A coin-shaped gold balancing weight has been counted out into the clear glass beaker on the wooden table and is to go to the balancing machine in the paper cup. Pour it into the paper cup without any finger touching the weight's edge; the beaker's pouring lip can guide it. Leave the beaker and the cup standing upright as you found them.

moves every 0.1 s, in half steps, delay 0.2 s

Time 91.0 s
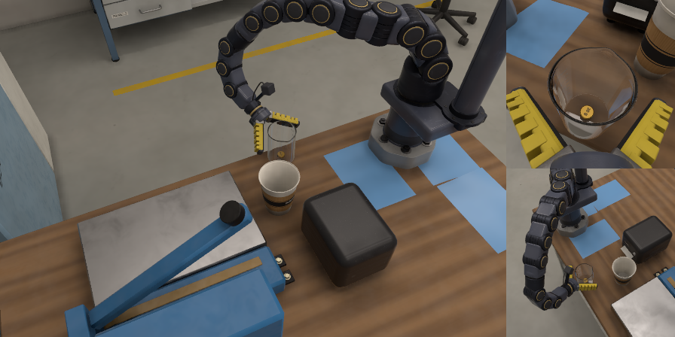C550 R511696439562543434427500431085e499630470

hold
hold
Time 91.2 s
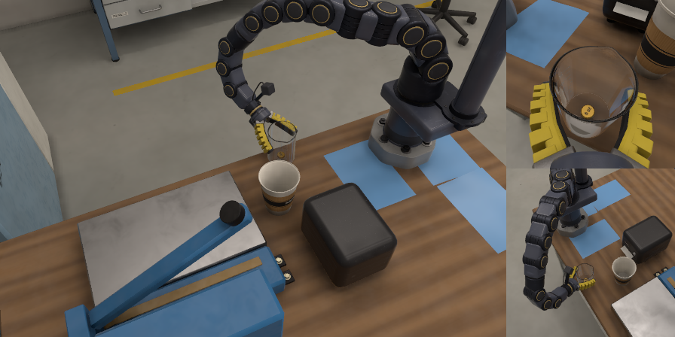C550 R511696439562543434427500431062e499630470

hold
hold
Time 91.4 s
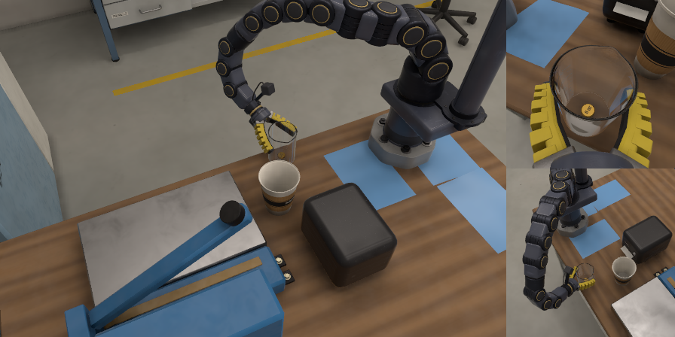C550 R511696439562543434427500431062e499630470

R500492500
R500482500
R500468500
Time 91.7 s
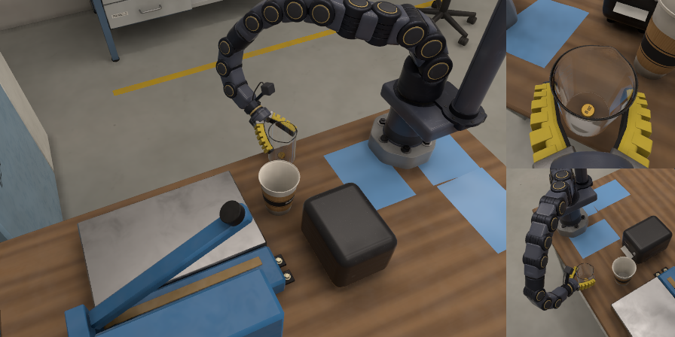C550 R511696439562543434427500431062e499630470

R502456500
R500444502
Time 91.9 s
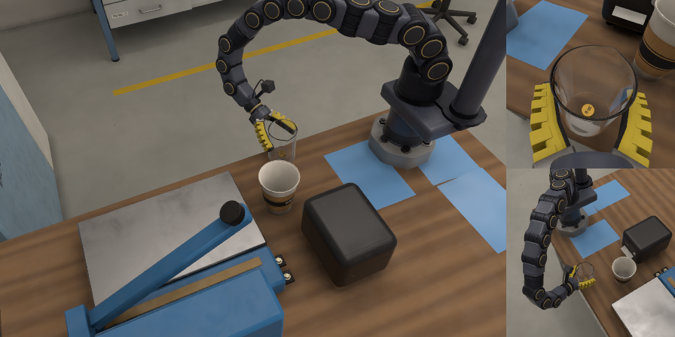C550 R511693439562543434427500431062e499629470

R500438502
R500450500
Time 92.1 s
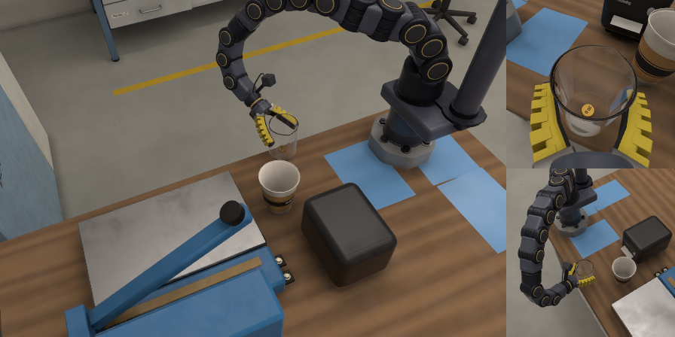C550 R511686439562543434427500432062e501621471

R500468500
R500484500
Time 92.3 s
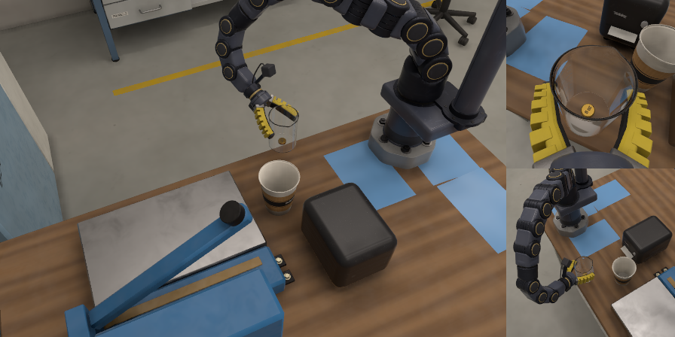C550 R511681439562543434427500432062e502618472

hold
hold
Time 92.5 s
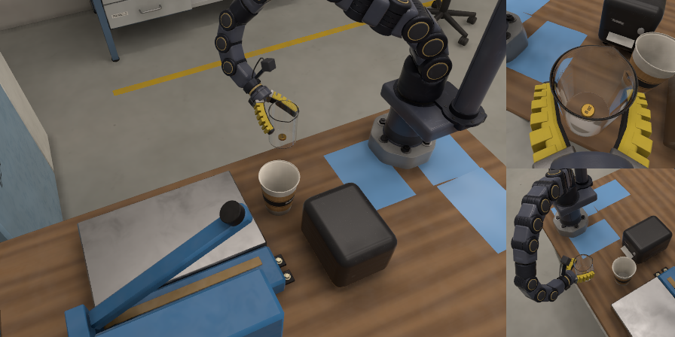C550 R511679439562543434427500432062e503615473

hold
R498490500500504500500
R496476497500508500500
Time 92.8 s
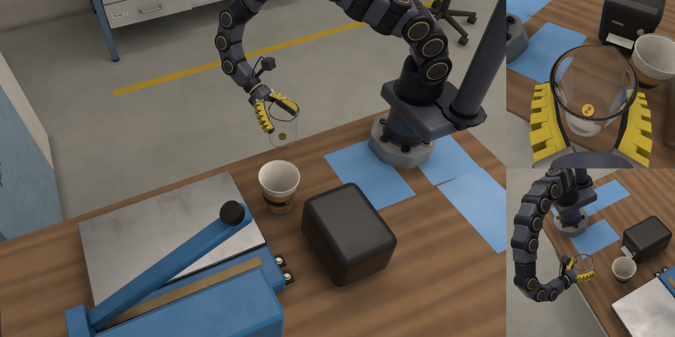C550 R511678439562542434427500432062e503615473

R485458492500514500500
R474446486500520500500
